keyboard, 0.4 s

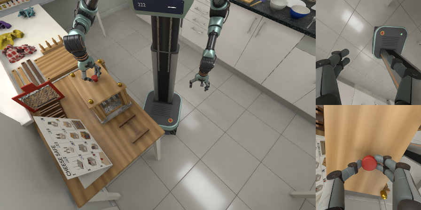R -386 681 595, -1 100 0, 53 0 85, 27, tips 0 -22 145, 12 22 146, -12 23 146. L 279 905 683, 0 100 0, -98 0 19, 90, tips 0 54 145, 12 -53 147, -12 -53 147. Base. Camera 1734, -2 86 51, 100 2 0

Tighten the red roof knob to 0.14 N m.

R> a1 q3 x15 thumb 0 -1 1 index 0 2 1 middle 0 1 1
